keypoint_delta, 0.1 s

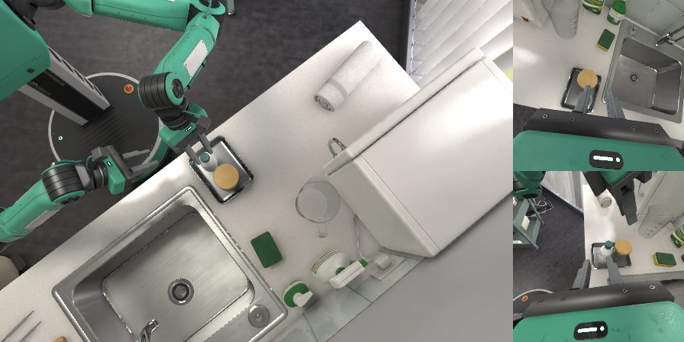R -274 925 160, 71 61 36, 60 -25 -76, 30. L -135 905 169, 30 82 -49, -70 -16 -70, 30. Camera 1162, 0 99 14, 100 0 0

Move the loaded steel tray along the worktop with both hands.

R530510536508498493506492493 L550501522480495492477500480
